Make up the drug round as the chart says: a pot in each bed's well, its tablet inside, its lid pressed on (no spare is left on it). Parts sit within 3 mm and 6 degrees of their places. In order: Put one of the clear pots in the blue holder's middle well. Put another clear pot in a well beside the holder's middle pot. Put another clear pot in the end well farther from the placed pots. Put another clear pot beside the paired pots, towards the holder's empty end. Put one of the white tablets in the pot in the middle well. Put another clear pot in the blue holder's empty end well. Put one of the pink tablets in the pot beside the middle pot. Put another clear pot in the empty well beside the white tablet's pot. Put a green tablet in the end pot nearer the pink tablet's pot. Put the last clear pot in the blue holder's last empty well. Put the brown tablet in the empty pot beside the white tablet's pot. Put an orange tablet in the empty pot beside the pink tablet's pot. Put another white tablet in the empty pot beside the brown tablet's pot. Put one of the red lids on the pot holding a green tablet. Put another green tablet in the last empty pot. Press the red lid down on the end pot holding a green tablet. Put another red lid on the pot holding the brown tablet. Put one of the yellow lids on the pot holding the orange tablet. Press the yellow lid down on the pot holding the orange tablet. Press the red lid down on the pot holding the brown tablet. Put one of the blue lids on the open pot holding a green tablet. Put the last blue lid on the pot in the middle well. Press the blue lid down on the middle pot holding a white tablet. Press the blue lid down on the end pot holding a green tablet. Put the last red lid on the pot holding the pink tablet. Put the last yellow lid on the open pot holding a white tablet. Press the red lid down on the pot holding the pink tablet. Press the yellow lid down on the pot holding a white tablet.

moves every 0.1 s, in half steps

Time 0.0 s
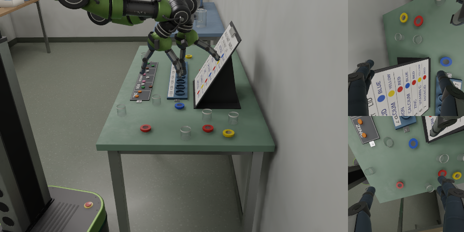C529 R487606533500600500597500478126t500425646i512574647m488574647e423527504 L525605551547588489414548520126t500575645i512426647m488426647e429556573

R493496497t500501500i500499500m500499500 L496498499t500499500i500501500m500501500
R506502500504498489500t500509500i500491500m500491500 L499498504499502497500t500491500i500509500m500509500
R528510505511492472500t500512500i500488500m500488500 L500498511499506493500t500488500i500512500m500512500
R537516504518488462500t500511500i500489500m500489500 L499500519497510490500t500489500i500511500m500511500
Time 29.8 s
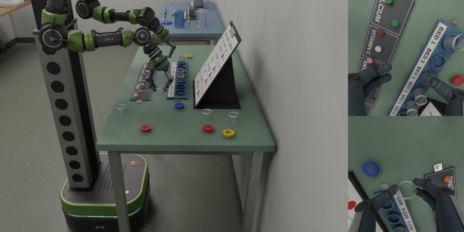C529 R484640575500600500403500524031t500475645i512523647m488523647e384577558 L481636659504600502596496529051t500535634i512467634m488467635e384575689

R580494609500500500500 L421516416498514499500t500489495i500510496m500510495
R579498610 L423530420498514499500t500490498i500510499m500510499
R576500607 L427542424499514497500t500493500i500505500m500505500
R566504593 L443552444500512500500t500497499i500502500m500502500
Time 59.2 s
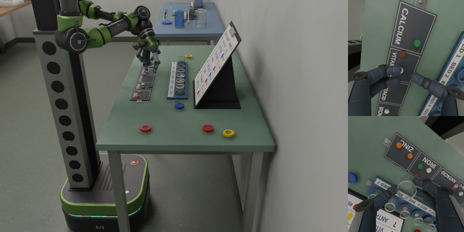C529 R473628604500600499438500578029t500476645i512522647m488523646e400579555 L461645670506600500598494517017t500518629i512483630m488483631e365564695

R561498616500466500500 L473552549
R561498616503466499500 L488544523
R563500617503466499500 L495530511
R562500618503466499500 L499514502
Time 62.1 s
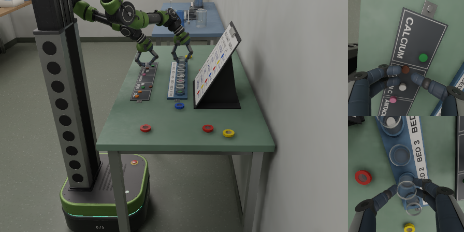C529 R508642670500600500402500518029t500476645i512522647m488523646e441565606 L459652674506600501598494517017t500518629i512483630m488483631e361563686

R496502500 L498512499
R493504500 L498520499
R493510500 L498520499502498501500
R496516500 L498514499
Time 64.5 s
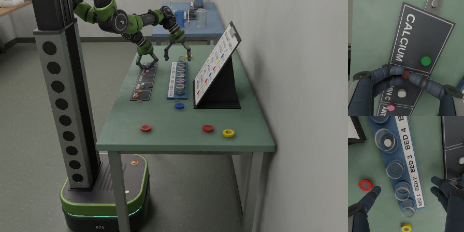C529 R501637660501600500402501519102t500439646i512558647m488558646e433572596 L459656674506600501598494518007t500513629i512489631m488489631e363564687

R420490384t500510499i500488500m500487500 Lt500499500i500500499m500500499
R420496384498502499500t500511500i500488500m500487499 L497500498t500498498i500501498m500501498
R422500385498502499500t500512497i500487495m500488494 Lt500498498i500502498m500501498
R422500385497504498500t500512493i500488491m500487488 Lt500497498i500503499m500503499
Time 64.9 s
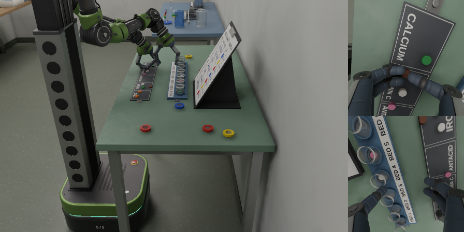C529 R487636640502600500402502520071t500454644i512542644m488541643e419579577 L459656674506600501598494518005t500512628i512489630m488489630e362564687

R422500385t500513487i500486485m500487486 L500498500t500496498i500504499
R422500385499502497500t500513487i500489489m500489490 L500486500m500504499
R422502385499502497500t500512491i500490493m500490495 L501470498
R422506388499504497500t500511496i500490498m500491499 L512446493i500504498m500504498
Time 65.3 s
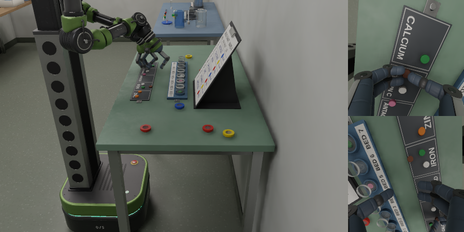C529 R473637620504600500403504522041t500470630i512528631m488527631e404580557 L459653674506600501598494518005t500512628i512490631m488490631e362564687

R422512388t500509498i500488499m500489499 L530430486
R425524392498502499500i500495500m500495500 L558430476
R430536398498502499500t500506500i500495500m500495500 L582442465
R447552420499502497500t500505500i500497500m500497500 L599462457500502500500
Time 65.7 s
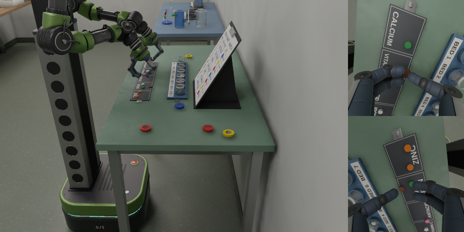C529 R460641601505600499403506524024t500478630i512520631m488519631e391575539 L470641669506600501598494518005t500512629i512490630m488490630e367567688

R465560447t500502500i500499500m500499500 L609476454
R483550475498502499500t500502499i500497499m500498499 L611488453
R494532491t500501500i500499500m500499500 L611496453
R498514499t500502499i500498499m500498499 L611500453
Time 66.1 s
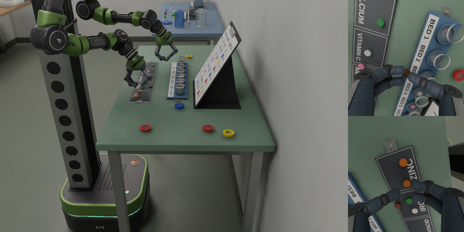C529 R456649596506600498403506524019t500481629i512517630m488517630e387572533 L490640660506600501598494517005t500512629i512490630m488490630e385575685

Rt500504498i500497499m500497499 L608502455
Rt500501500i500500501m500500501 L593504460
Rt500500501i500501501m500501501 L571508467
L541512481
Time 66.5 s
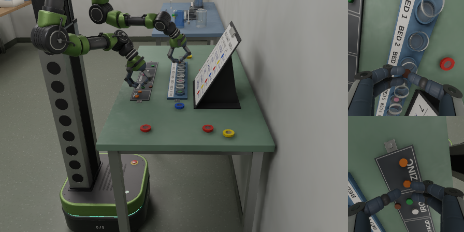C529 R457650596506600498403506524017t500482629i512517631m488516631e388572534 L506641654505600501598494517005t500512629i512490630m488490630e403580679

L517512492
L503510499
hold
L497500501
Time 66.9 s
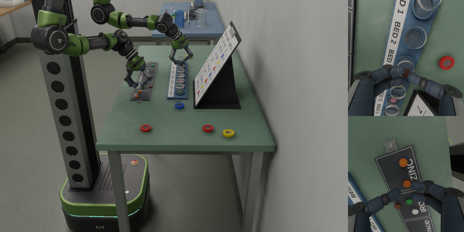C529 R457650596506600498403506525018t500482629i512517631m488517631e388572534 L507642653506600501598494517005t500512629i512490630m488490630e405580678

hold
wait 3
R499500502 L499500502
R498502503 L498500503
hold
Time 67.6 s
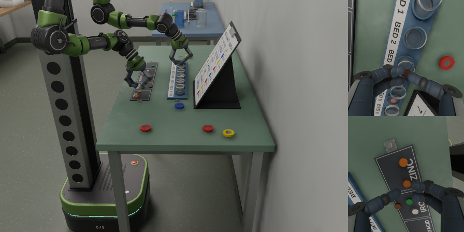C529 R457650596506600498403506525018t500482629i512517631m488517631e388572534 L507642653506600501598494517005t500512629i512490630m488490630e405580678

R499500502 L499498502
hold
hold
R498518499 L498504503498500499500
R498534499502500501500 L497508505
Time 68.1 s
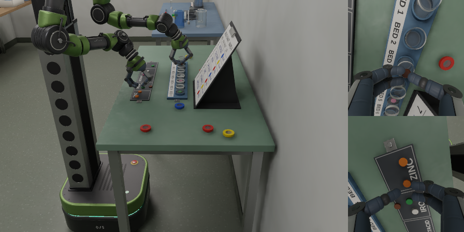C529 R457650596506600498403506525018t500482629i512517631m488517631e388572534 L507642653506600501598494517005t500512629i512490630m488490630e405580678

R498536499
R498524499
hold
hold
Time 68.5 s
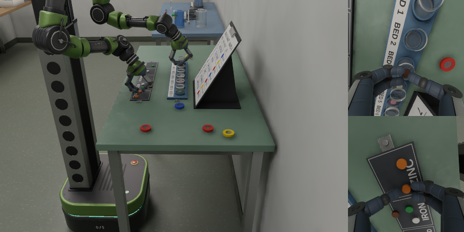C529 R457656596506600499403506525018t500482629i512517631m488517631e388573535 L507643654506600500598494517005t500512629i512490630m488490630e404580678

hold
R498500499t500504500i500495500m500496500 L497500501t500497499i500503498m500503498
R498502499t500505500m500495500 L497502501t500499499i500501499m500501499
Rt500505500i500495500m500495500 Lt500501500i500499500m500499500
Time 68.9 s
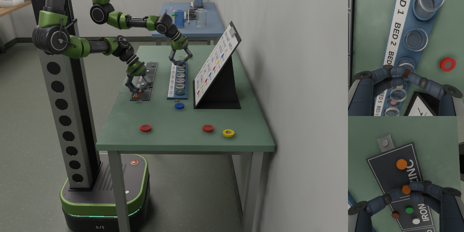C529 R457656596506600499403506525011t500486629i512513631m488513631e388573535 L506644654506600500598494517005t500512629i512490630m488490630e404580678

Rt500505500i500495500m500495500 L496498500t500502499i500497500m500497500
Rt500505500i500495500m500495500 L476486504t500504500i500496500m500496500
Rt500499500i500497500m500499500 L452474507503500499500t500504500i500494500m500494500
Rt500501499i500498498m500498498 L422474514t500503501
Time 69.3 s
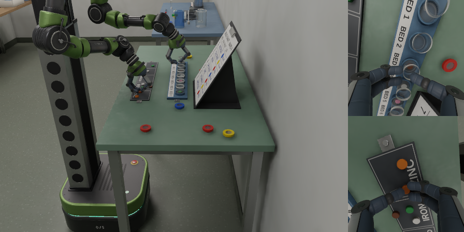C529 R457656596506600499403506525005t500488629i512510632m488511632e388573535 L502641655506600501598493517014t500516629i512485630m488485630e401579680

Rt500503497i500497497m500497497 L404480516t500502501
Rt500504498 L390490519
R500498500t500505498i500496498m500496498 L387496520
R500486500 L387504520
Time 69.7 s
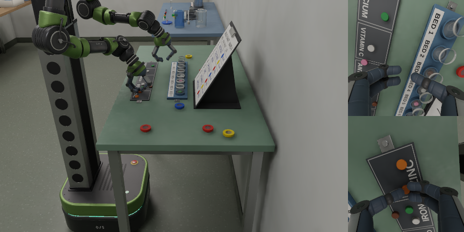C529 R457656596506600499403506525005t500488629i512510631m488511631e388573535 L482639658507600502598493517017t500517629i512483630m488483630e385575688

R503470502t500505497 L390512519
R512448503 L395526518
R527434506 L404538516
R555432511 L430550512
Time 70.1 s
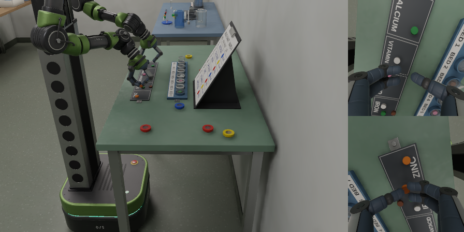C529 R459647596506600499403506525005t500488629i512510631m488511630e387573535 L464644661507600502598493517017t500517629i512483630m488483630e373568699

R581442514 L457554508
R602460519 L483544504
R612476518 L494530501
R616488520
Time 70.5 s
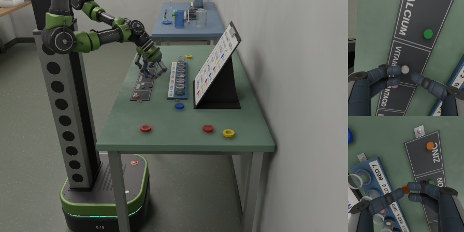C529 R477640600505600499403505525005t500488629i512510631m488511631e390577548 L461652662507600502598493517017t500517629i512483630m488483630e373566703

R614496519
R614498519499500497500
R610502518
R595504516
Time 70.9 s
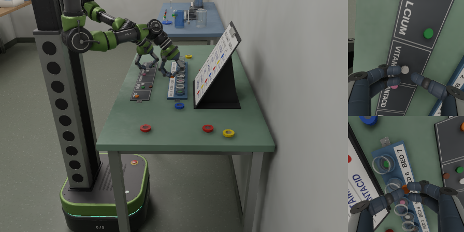C529 R498640603506600499403506524005t500488629i512510631m488511631e403580560 L461652662506600502598493517017t500517629i512483630m488483630e373566703

R575508513
R543512507
R518514502 L498500499
hold
